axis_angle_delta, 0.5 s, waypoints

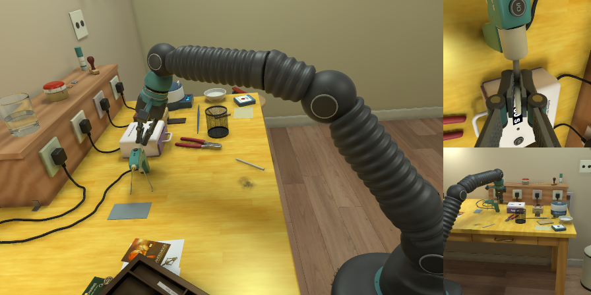R 753 229 90, 33 26 -91, 70 57 42, 5. Camera 95 628 489, 58 -63 -52, -77 -64 -8

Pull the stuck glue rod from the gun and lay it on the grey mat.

position: -0.2 0.3 0.0; rotation: 0.88 0.48 -0.08 0.1; gripper: 2.0
